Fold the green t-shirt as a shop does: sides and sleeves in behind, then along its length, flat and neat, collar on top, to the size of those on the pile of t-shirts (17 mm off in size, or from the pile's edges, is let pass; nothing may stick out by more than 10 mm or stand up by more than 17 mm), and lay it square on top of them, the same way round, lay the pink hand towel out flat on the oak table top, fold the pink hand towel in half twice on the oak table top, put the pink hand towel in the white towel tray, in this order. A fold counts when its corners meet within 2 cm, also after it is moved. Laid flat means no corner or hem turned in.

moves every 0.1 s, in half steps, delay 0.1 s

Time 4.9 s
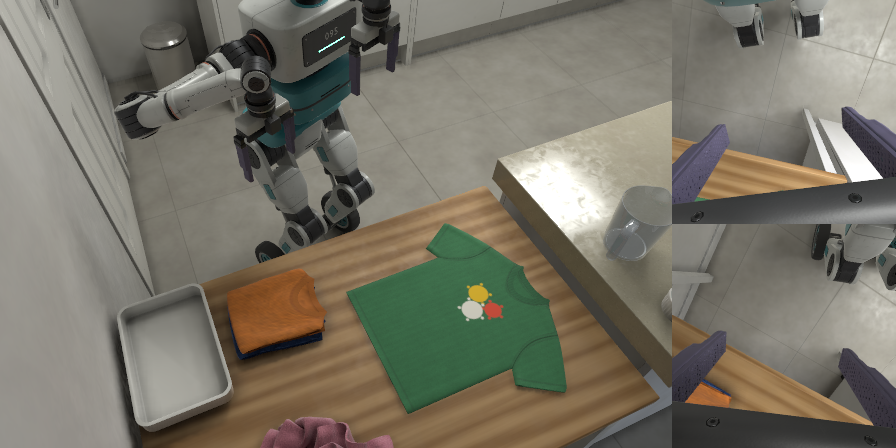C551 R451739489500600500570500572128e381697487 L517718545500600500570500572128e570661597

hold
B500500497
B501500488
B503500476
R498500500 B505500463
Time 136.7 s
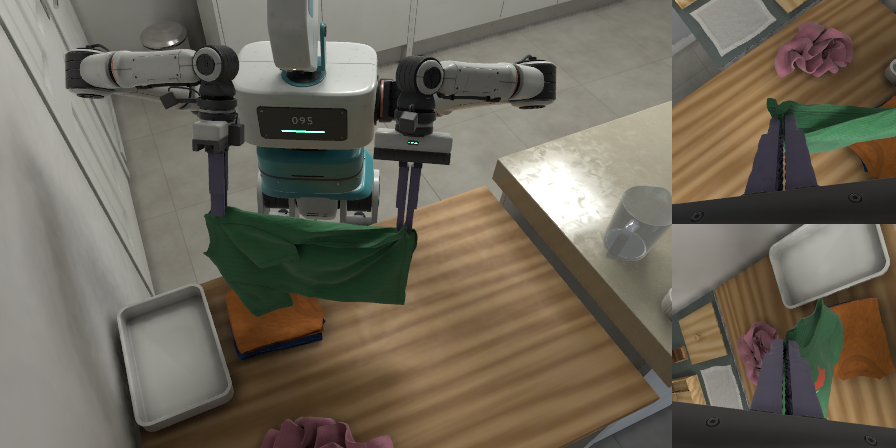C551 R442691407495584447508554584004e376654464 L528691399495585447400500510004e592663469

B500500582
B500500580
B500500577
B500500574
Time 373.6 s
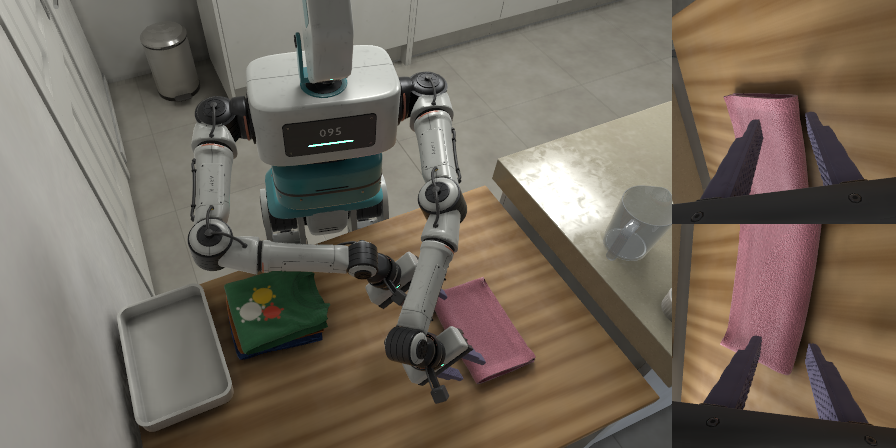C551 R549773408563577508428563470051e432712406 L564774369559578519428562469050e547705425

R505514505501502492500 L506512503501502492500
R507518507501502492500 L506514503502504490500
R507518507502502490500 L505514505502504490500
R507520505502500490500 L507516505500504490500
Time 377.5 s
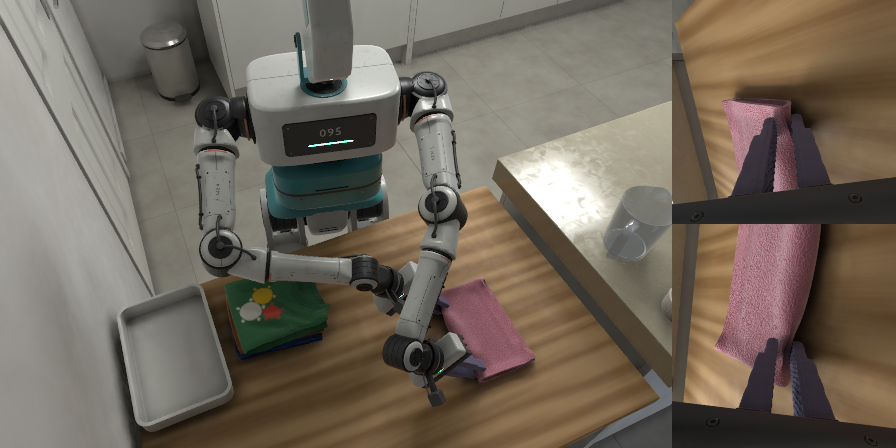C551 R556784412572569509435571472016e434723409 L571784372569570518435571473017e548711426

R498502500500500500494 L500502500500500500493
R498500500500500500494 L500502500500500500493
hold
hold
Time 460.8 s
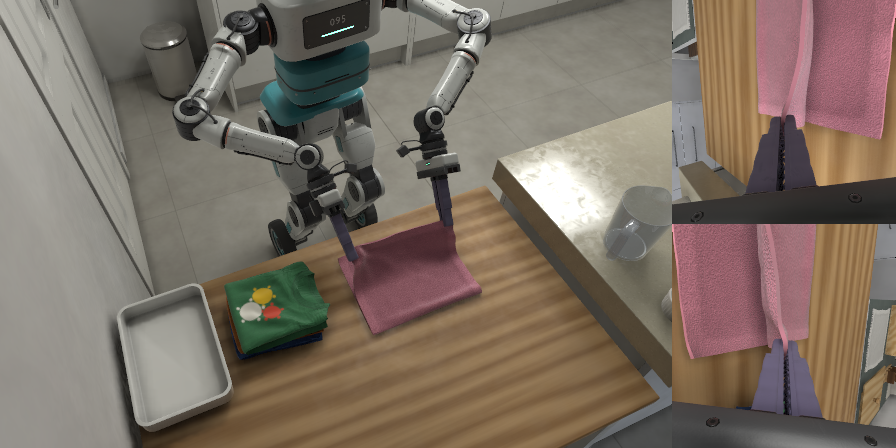C551 R502768436538567436516427433003e406711501 L562767461517567427461572557003e585697572

R491528520505500503500 L491528520506500501500
R493522517 L493522517504500500500
R496516511504500502500 L496516511
R497508505 L499508506
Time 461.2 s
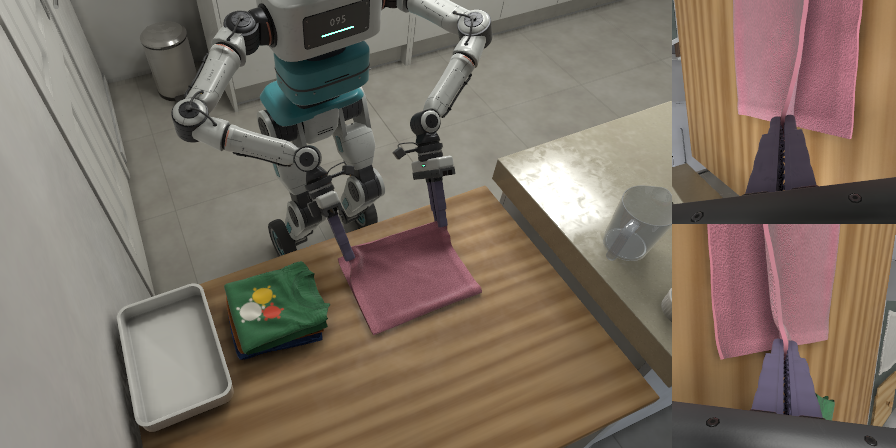C551 R501773440537569438518429431003e405713502 L560773465516569430461570560003e586699572

L499502502502500501500
L500500500
hold
hold
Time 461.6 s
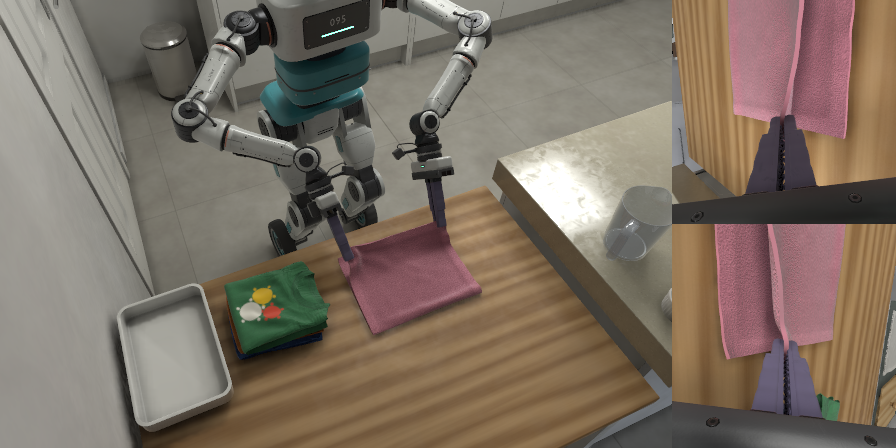C551 R500775441536570439518430431003e404713502 L560774466516570430461569560003e586699572

R499502502 L499502502
R498504504498500499500 L498504504
R497508505 L498510508499500497500
R499512506498500499500e497500501 L496512511497500496500
R498514508 L496514511496500498500
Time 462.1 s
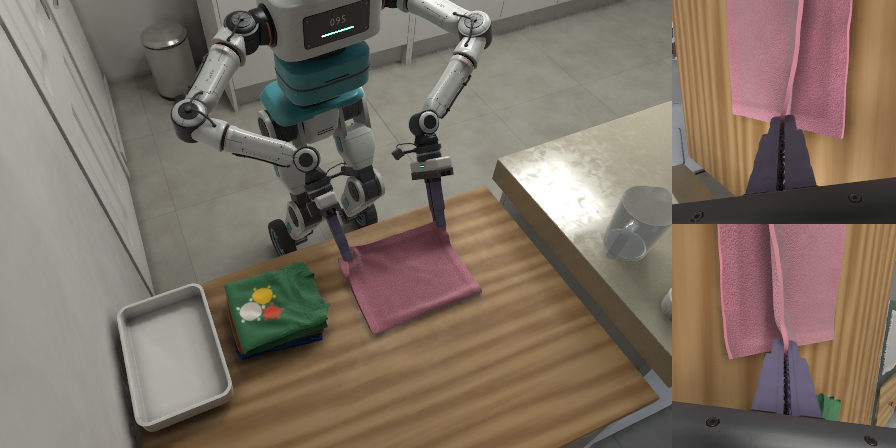C551 R500775441537570438518430431003e404713502 L560775467517569430461570560003e586700573

R495512509499500497500 L496514511496500498500
R493514508499500497500 L494514511497500496500
R496514507499500497500 L494514511497500496500
R496516507498500499500 L493516512497500496500
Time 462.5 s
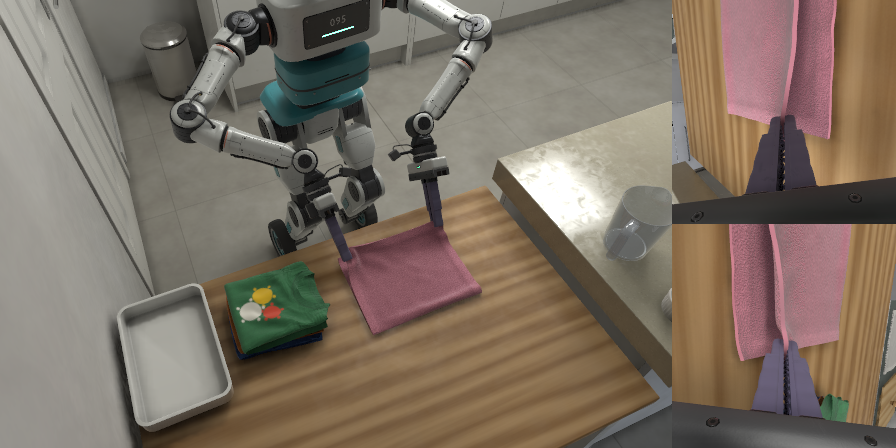C551 R499778443538568437516428432003e402714503 L559778469518567428463573558003e587702573

R496516507498500499500 L496516511497500496500
R496514507498500499500 L497516510497500496500
R497514505498500499500 L498516508497500496500
R498512504 L499512506
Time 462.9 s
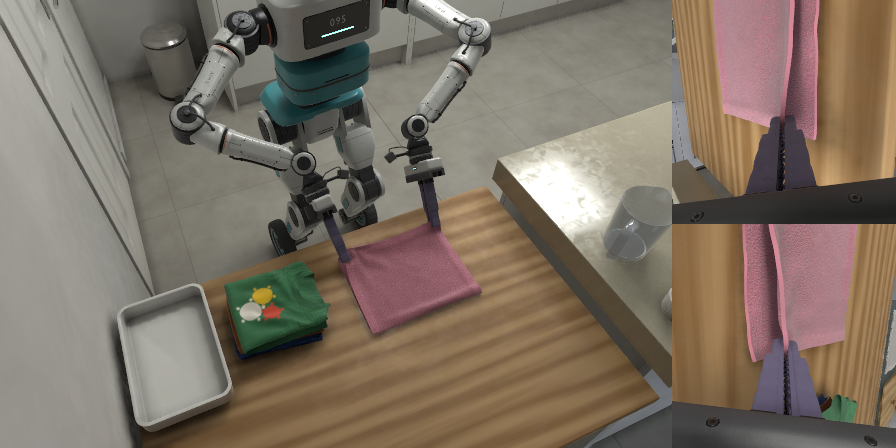C551 R498782444538567436516427433003e401717504 L558782472520565427465575556003e587706574

R498508504 L498508504499500497500
L499504502
hold
L500500500500500500500
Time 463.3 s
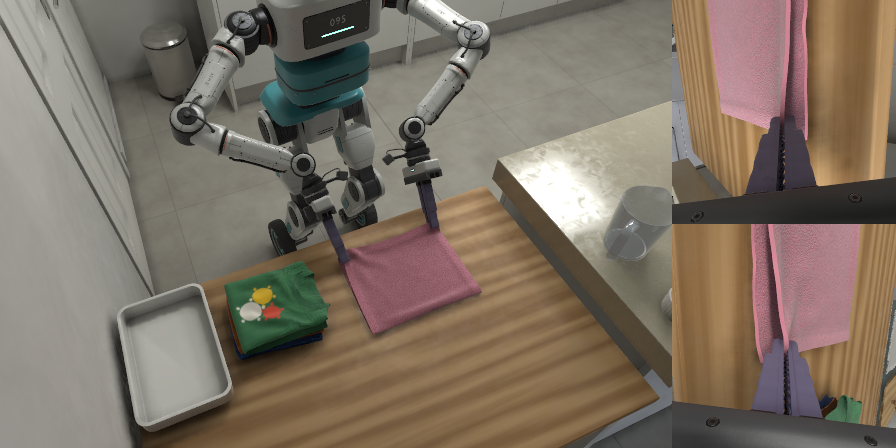C551 R498783445539566436515427434003e401718504 L557784473521564426466576555003e587707574

hold
R500500500
R499500502 L499500502
R497500505 L499500506
R495500509 L498500508
R495500509500500500510 L499500506500500500510
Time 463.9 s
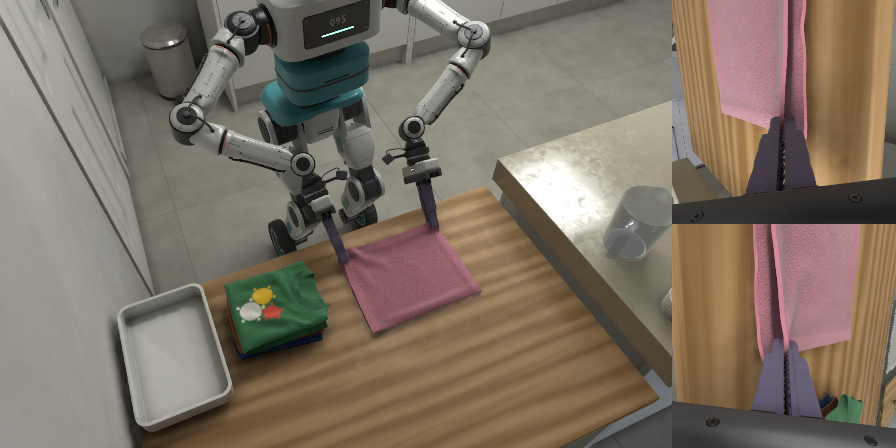C551 R497783446539566436515427434003e400718504 L557784474521564426465576555003e587707574

R496498503 L499498502500500500509
R499496497500500500519 L501494498500500500519
R501494494 L503492495
R502492492500500500527 L504492493500500500517
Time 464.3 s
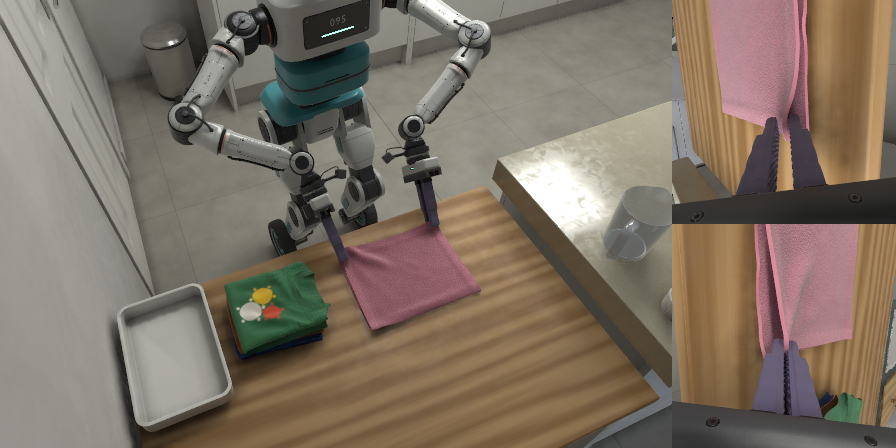C551 R497783446539566436515427434009e400718504 L557783474521564426465576555013e587707574

R501492494 L503492495
R499494497 L501494498
R497496505 L499496506
R495498513 L495498513
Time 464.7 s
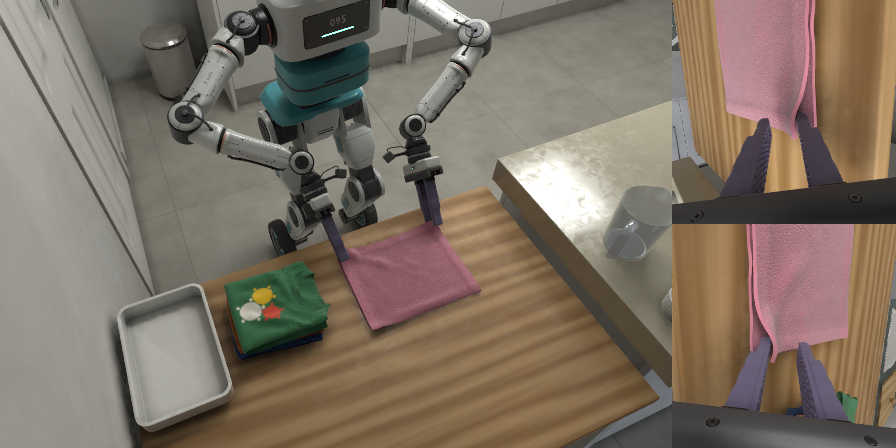C551 R497781446539566436515427434030e400717504 L558781473521564426465576555030e588706575

R492500519 L492498519e504490502
R490500522 L491500520e504490502
R489498524 L492498523e506500506
R491496525 L490498526e510500510
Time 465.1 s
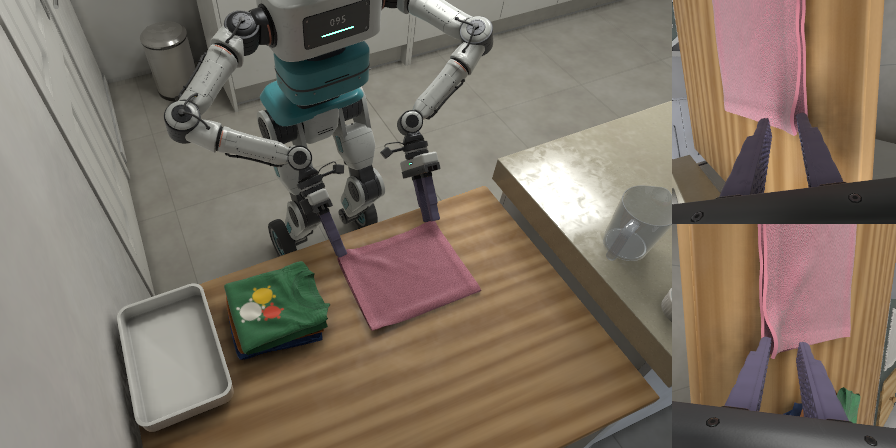C551 R495781450539566436515427434030e398717505 L556781477521564426465576555030e588705575

R491492525 L488492526
R488486526 L489484524
R489476524 L489476524
R491470520 L490470522
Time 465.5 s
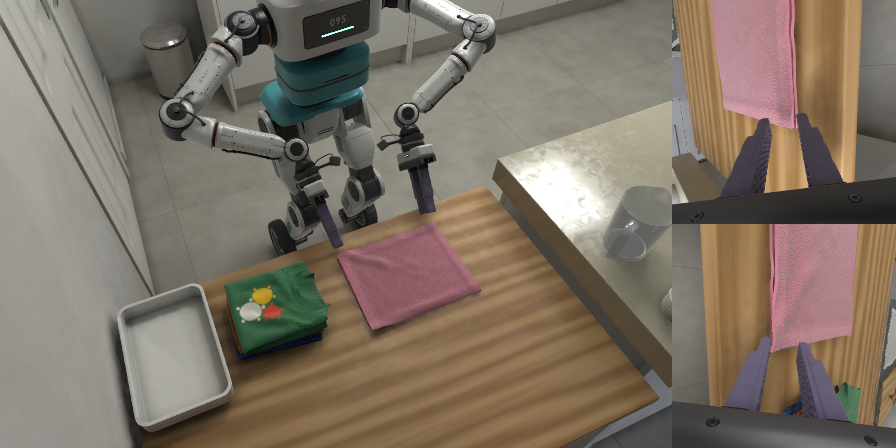C551 R493779455539566436515427434030e395716507 L554779482521564426465576555030e590704577

R495478513 L495478513
R497492505
L500500500
hold
hold
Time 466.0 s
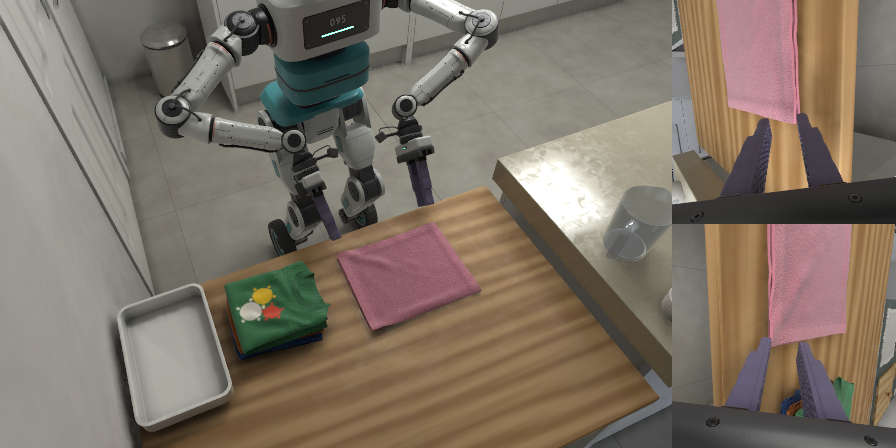C551 R492775457539566436515427434030e393714507 L553775485521564426465576555030e592702578

R502498501500502500500 L497500505501496503500
R506496501503506499500 L494498511502492508500
R510490503506510497500 L490494518502486513500
R512486502506514497500 L489490524505480516500
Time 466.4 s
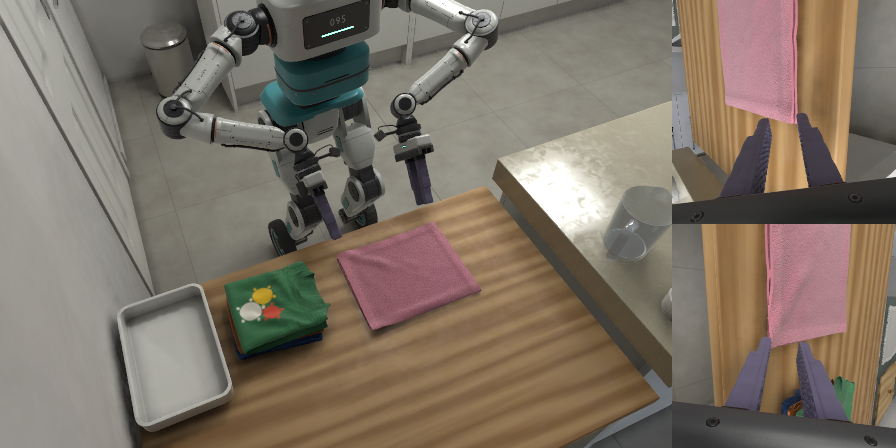C551 R493774458537567436513428432030e394715507 L552774486522565427460574554030e592702578

R514484503509518496500 L485490528506476519500
R516484504509520496500e535494482 L484490530506474522503
R518484505509520496500 L483490532505474523500
R516484504509520496503 L485488533505472523500
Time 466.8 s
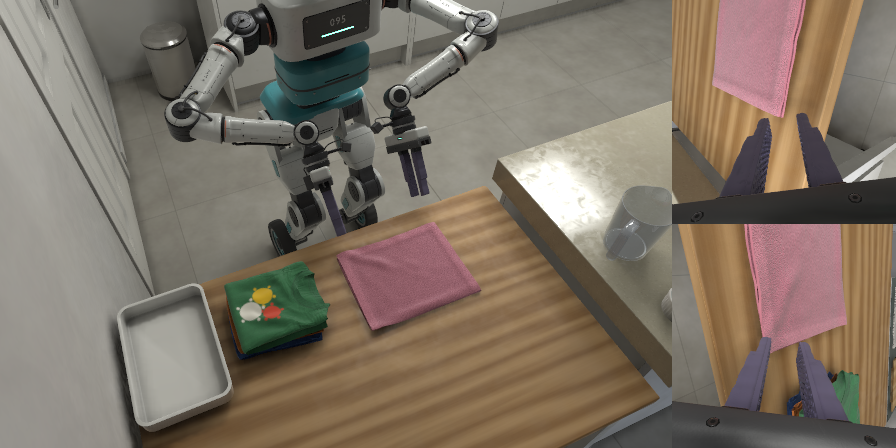C551 R496771459531570435501432427030e400714504 L549772493524572434440564548030e592702578

R516484504509520496500 L485488533506472522500
R516484504509518496500 L484488530506474522500e496492495
R518484505509518496500 L484490530505474523500e500496500
R519486506509520496500 L483490532505474523500
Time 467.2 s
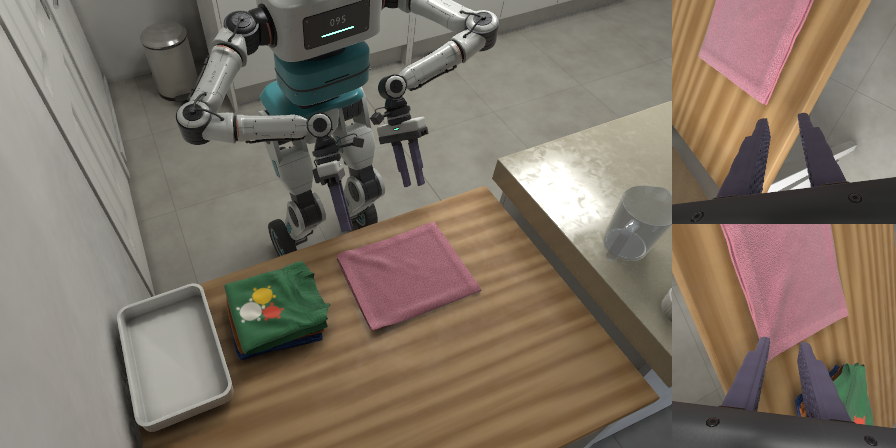C551 R499767459524574437488437423033e407714501 L545770500524578443421550536033e591702578

R525490509510522494500 L485494533506474522500
R526494510512522495500 L484496530506474522500
R530496512512524495500 L483498532505472523500
R536498513512524495500 L485502533505472523500
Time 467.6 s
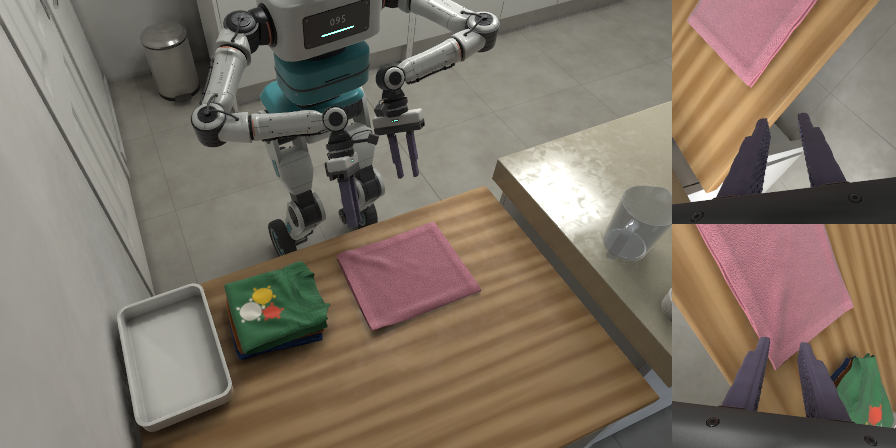C551 R505765461516578440473445421033e417714499 L541768506520584450408534521033e592703578

R538502514513526493500 L485502531506474522500
R538504514513526493500 L484502530506474522503
R540504515512526495500 L483502532505474523500
R540502515512524495500 L485504533505474523500
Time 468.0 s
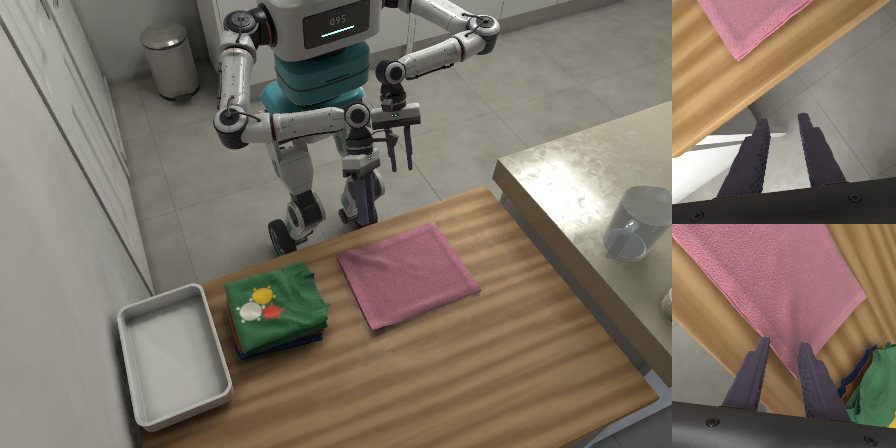C551 R513766464509583445455454423033e431715498 L538768513515589458402517502033e593706580

R540502515513524493500 L485504533506474522500
R539502517513526493500 L484502530506472522500
R541504520513526493500 L485504528506474522500
R547504523511526492503 L487504525505476521500
